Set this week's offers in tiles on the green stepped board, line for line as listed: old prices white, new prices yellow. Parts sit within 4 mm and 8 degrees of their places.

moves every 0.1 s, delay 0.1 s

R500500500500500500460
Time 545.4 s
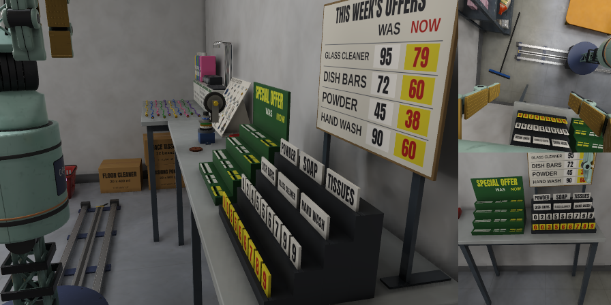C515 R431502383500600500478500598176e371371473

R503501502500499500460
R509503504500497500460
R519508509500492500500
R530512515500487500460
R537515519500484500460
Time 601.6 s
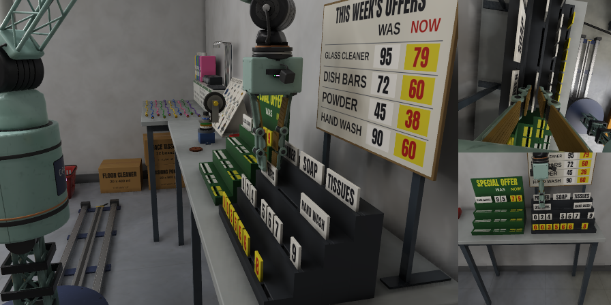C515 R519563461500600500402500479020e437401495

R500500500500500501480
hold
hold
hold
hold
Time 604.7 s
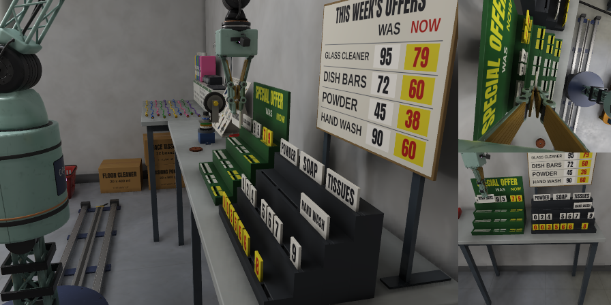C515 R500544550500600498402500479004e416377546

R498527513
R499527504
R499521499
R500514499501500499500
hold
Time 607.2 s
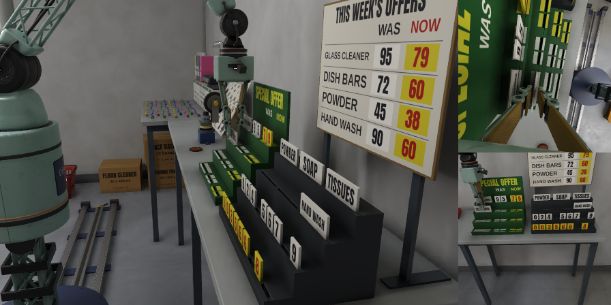C515 R498563558500600500402500479020e427385550

R500499500
R500493500
R500486499
R501476495
R502471487
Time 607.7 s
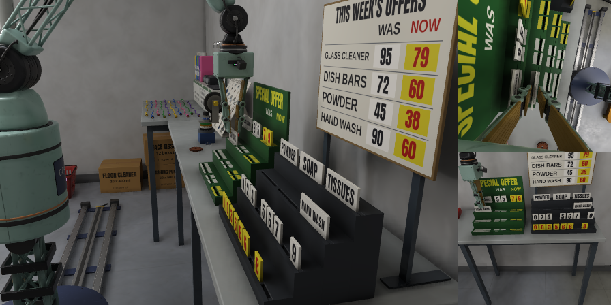C515 R499558557500600500402500479020e424382549

R504476471
R506485456
R508497446
R507502443
R507505442
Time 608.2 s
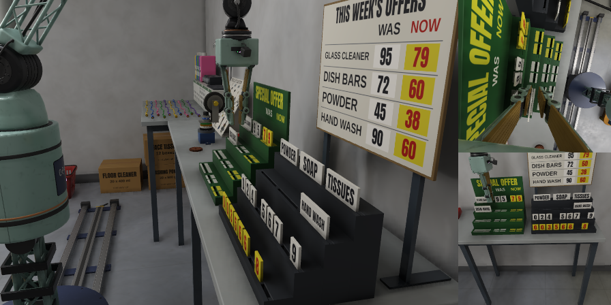C515 R501551535500600501402500479020e421380536

R507505442
R507504442
R508505442
R508505442
R507506442
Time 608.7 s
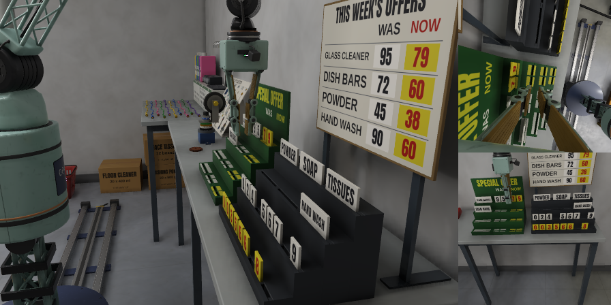C515 R505553507499600502402500479020e424383523

R507504443
R508504442
R508505442
R508505442
R507505442
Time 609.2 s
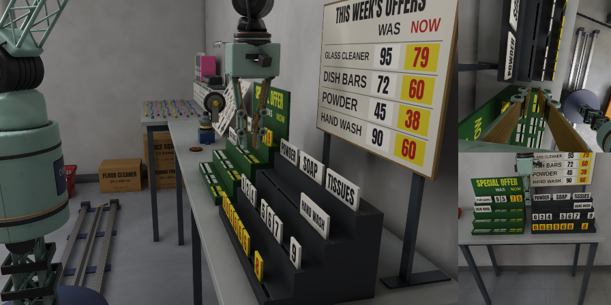C515 R509555477499600502402500479020e428389506

R508506442
R507506442
R508505442
R507505442
R508505442
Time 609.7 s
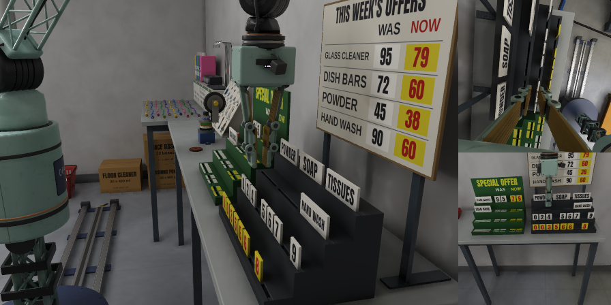C515 R513557444499600502402499479020e431400485

R508506442
R508505443
R508507445
R507510449
R506514458
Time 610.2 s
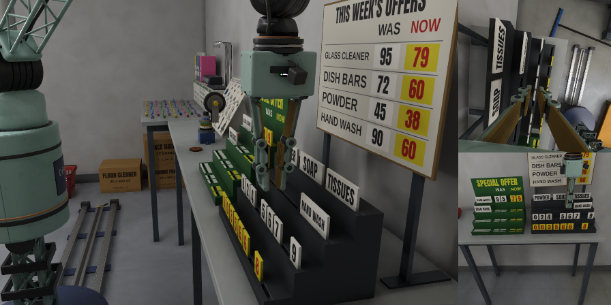C515 R517560418499600502402499479020e434410472

R504516470
R503515484
R502512494
R501507499
hold
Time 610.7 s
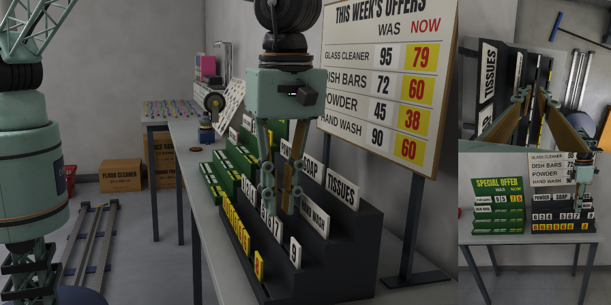C515 R518567407499600501402499479020e436420463

hold
hold
R500505501
R500511501
R500515500
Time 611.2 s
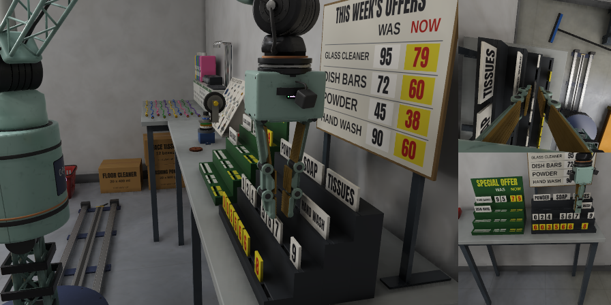C515 R518568407500600500402500479020e437420463

R500515500
R500511500
R501506500
R500502500
hold
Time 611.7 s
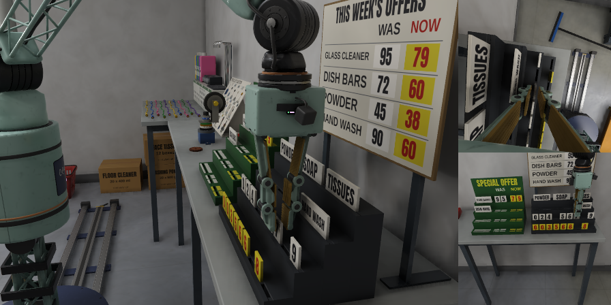C515 R518574407500600500402500479020e438423462

R500500500500500500480
R500500500
hold
hold
hold
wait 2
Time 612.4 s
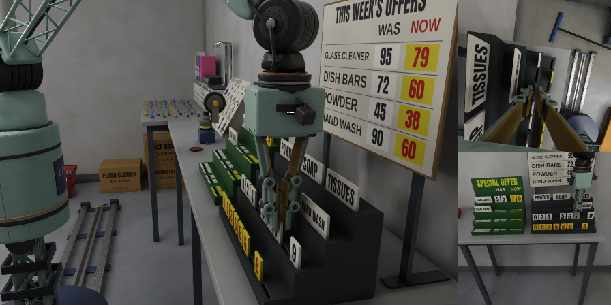C515 R518574407500600500402500479004e438423462

hold
R500497500
R500490500
R500479500
R500467500
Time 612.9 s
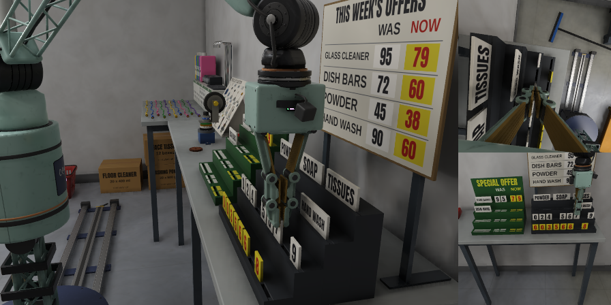C515 R518571407500600500402500479004e438422462

R500462504
R499465512
R498473525
R495481541
R494487552
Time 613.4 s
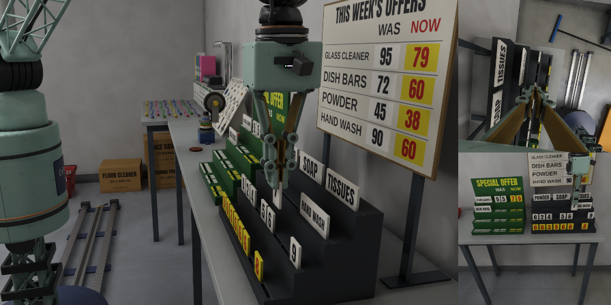C515 R517554417501600499402500479004e432408472

R494491556
R494495556
R493496557
R494495557
R494494556
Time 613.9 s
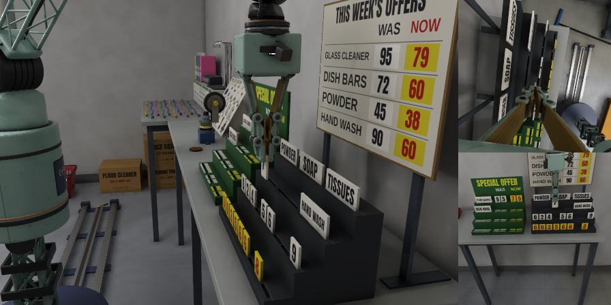C515 R514551446501600498402500479004e428395489

R494495556
R494495557
R494495557
R494495557
R494495556
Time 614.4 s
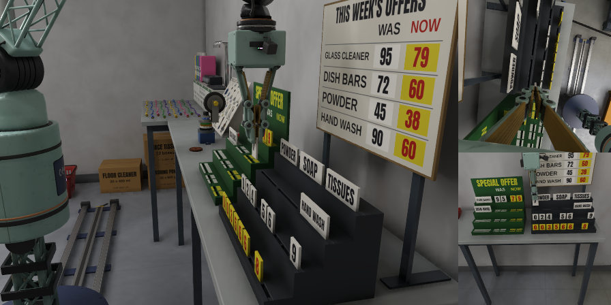C515 R511548473500600498402500479004e426388503

R494495556
R493495557
R494495557
R495495557
R494496557
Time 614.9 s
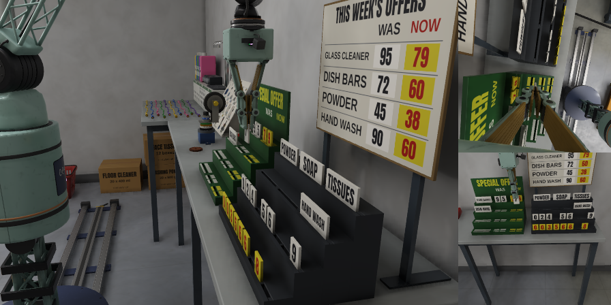C515 R507546503500600498402500479004e422382519

R494497556
R494499555
R496505548
R497514537
R498523523
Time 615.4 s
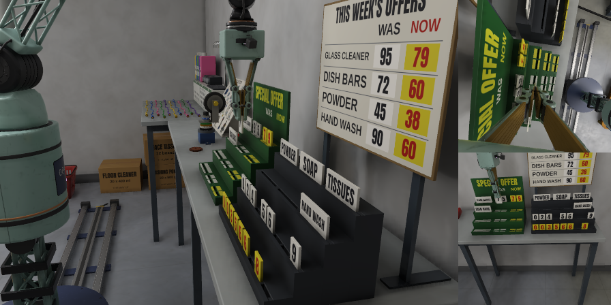C515 R504546530500600498402499479004e419379534

R500529510
R500527502
R501518499
R500509499
hold
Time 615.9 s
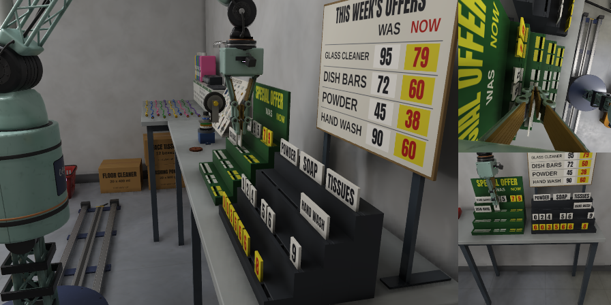C515 R504558534499600500402499479004e427384537

R500501500
hold
hold
R500501500
R500502500
R500503500
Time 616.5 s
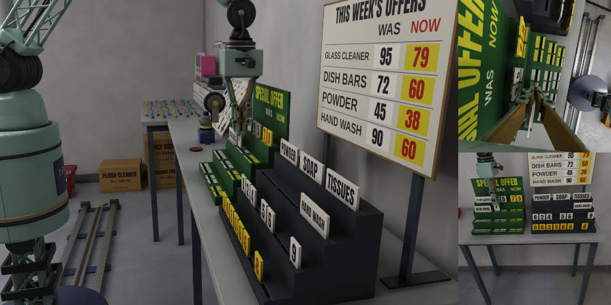C515 R504558534500600500402500479004e427384537

R500504500
R500505500
R500506500
R500505500
R500505500
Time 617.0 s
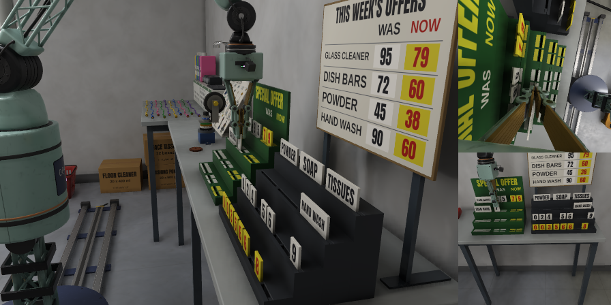C515 R504561534500600500402500479004e429386537

R500505500
R500506500
R500504500
hold
hold
R500502500500500500514
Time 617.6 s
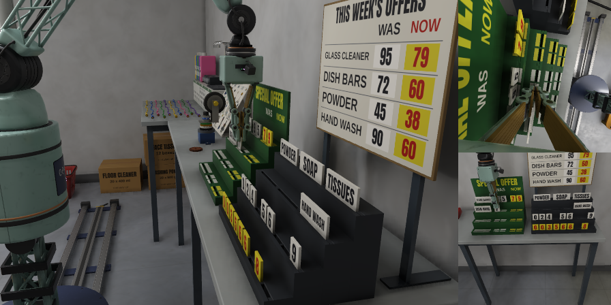C515 R504563534500600500402500479004e430386537

hold
hold
hold
hold
R500499500
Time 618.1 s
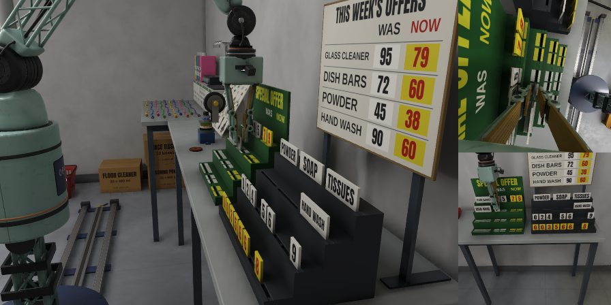C515 R504563534500600500402500479020e430387537

R500496500
R500490500
R500482498
R500474494
R501474481
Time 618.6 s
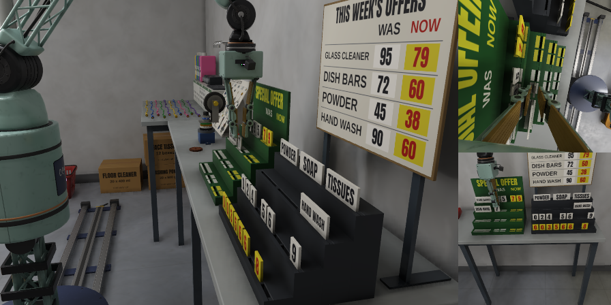C515 R504558534500600500402500479020e428385536

R501482465
R502495452
R502503446
R503507444
R503509443
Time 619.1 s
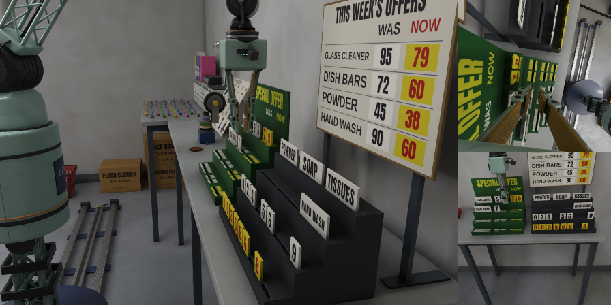C515 R505553510500600501402500479020e424383523

R502509443
R502508443
R502509444
R502510444
R502510445
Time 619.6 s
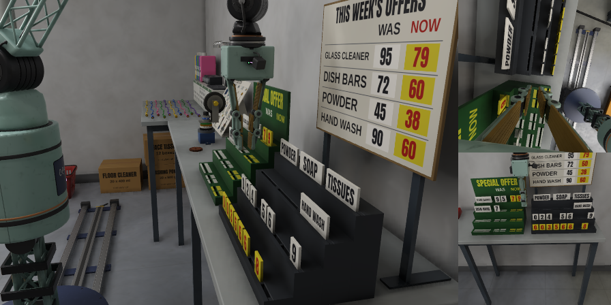C515 R506557483499600502402500479020e427388509

R502512448
R502515456
R502518467
R501517479
R501514490
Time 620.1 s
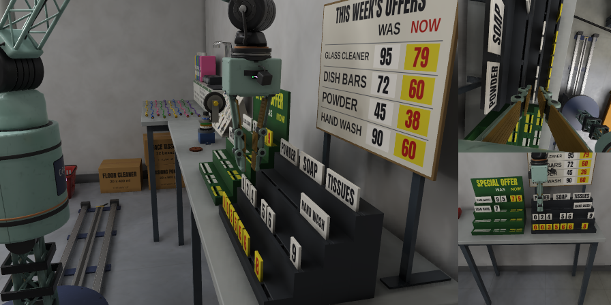C515 R507564461499600502402499479020e431396494

R500509497
hold
hold
hold
hold
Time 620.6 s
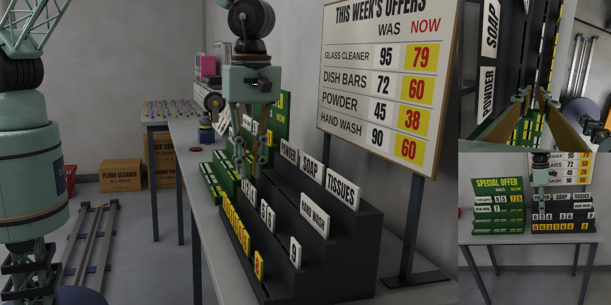C515 R507567459500600500402500479020e432398492

R500505500
R500510500
R500515500
R500515500
R500512500
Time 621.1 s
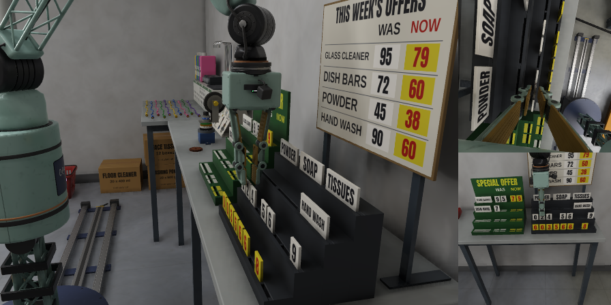C515 R507571459499600500402499479020e434400492

R500507500
hold
hold
R500500500
R500500500500500499480
hold
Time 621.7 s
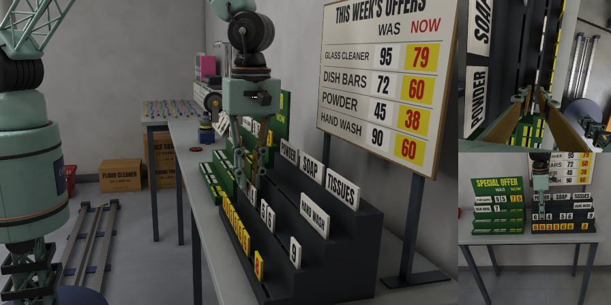C515 R507574459500600500402500479020e436401491

hold
hold
hold
hold
R500499500
R500494500
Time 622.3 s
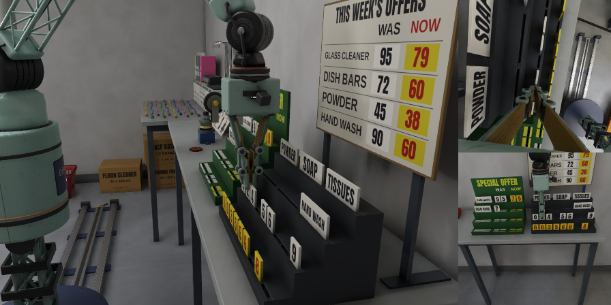C515 R507574459500600500402500479004e435401491

R500486500
R499474501
R500465502
R500462507
R500467516
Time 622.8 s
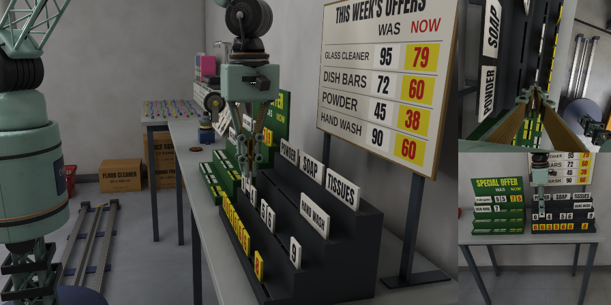C515 R507562460501600499402501479004e428393495

R500474531
R500480545
R499486553
R499490555
R499491555
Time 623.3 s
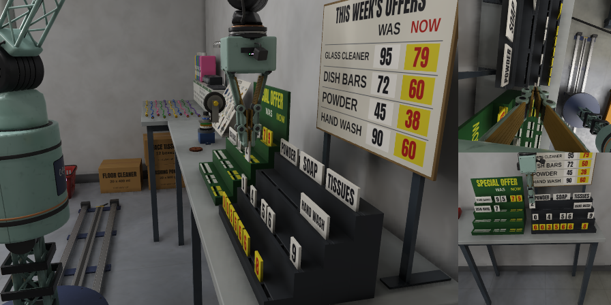C515 R507551477501600499402501479004e424386506

R500491555502500501500
R500490556
R500491555
R499494554
R499499550
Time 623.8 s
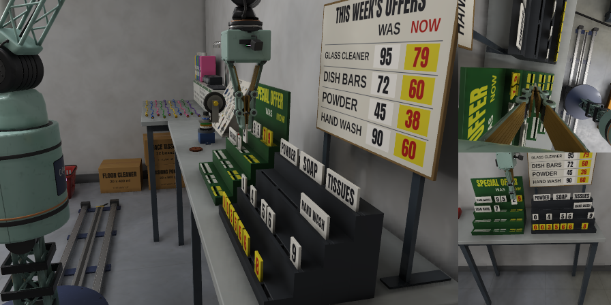C515 R506546506501600498402500479004e421381523

R500508539
R500517527
R500526514
R500528504
R501522499
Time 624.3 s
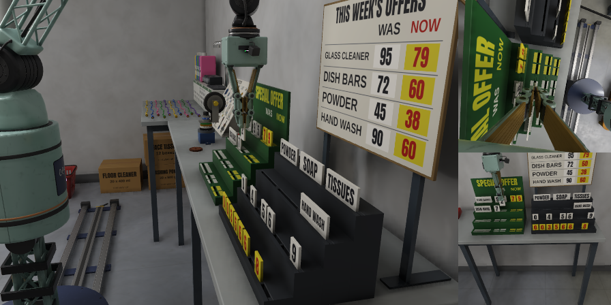C515 R506551524500600499402499479004e424382532

R500513499
R500505500
hold
hold
R500500500
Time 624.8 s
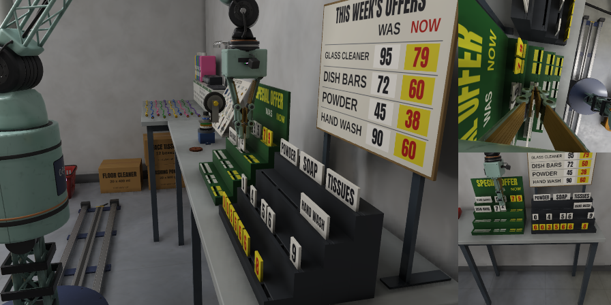C515 R506558524500600500402500479004e428385531

hold
R500502500
R500503500
R500504500
R500505500
R500505500
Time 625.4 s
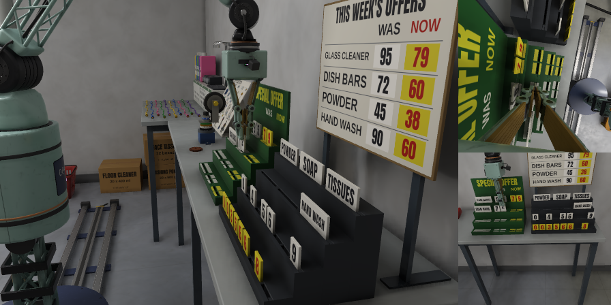C515 R506559524500600500402500479004e429386531

R500505500
R500505500
R500506500
R500506500
R500504500
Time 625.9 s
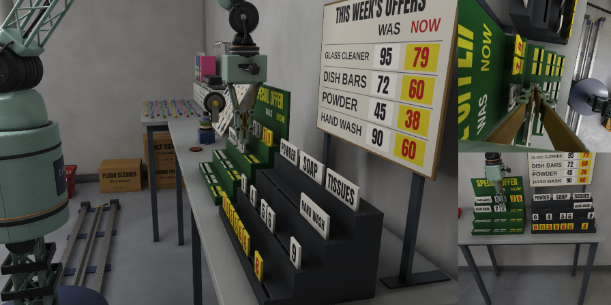C515 R506562524500600500402500479004e430387531

hold
hold
R500502500500500500514
hold
hold
hold
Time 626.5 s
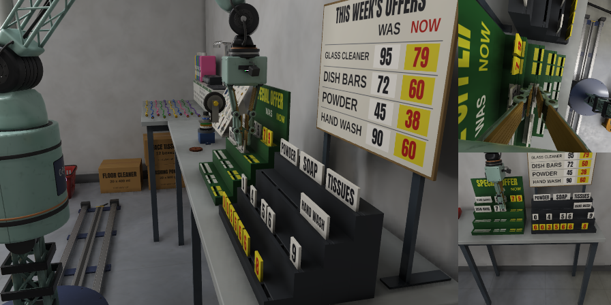C515 R506563524500600500402500479020e431388531

R500495500
R500490500
R499481497
R500474493
R499476481
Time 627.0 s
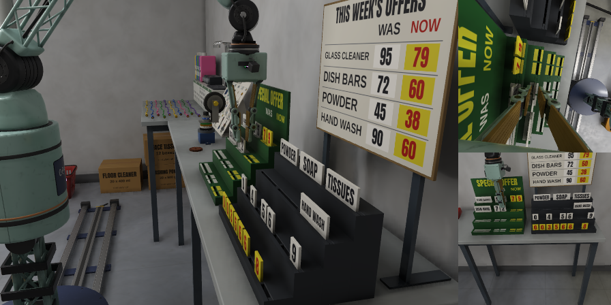C515 R506559524500600500402500479020e428386531

R499485465
R498498452
R498507446
R497512444
R497513443
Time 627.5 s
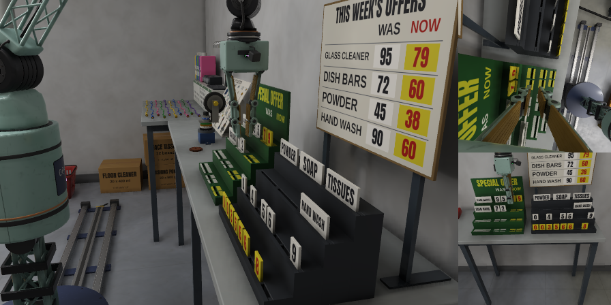C515 R505554502500600501402500479020e425385517

R497513444
R498513444
R498514444
R498513443
R497513443
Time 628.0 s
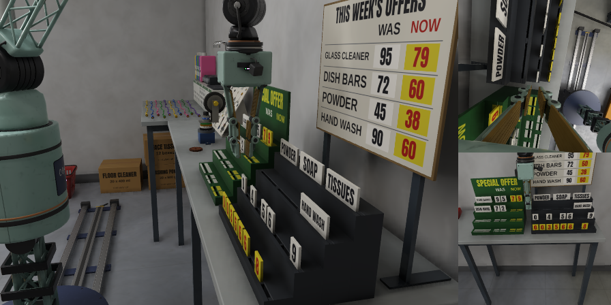C515 R504560476500600502402500479020e428390502

R497513444
R497513444
R498513444
R497514445
R497516448
